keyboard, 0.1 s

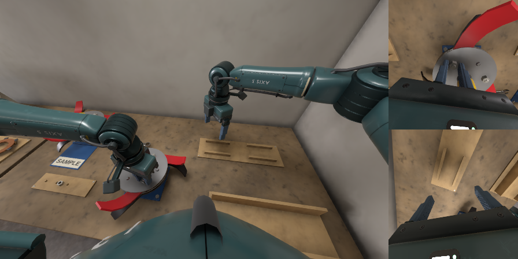R 80 361 395, 0 100 0, 44 0 -90, 98. L -160 408 206, -1 100 0, -93 -1 36, 24. Base. Camera 526, 0 68 73, 100 0 0

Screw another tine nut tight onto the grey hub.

L> q13
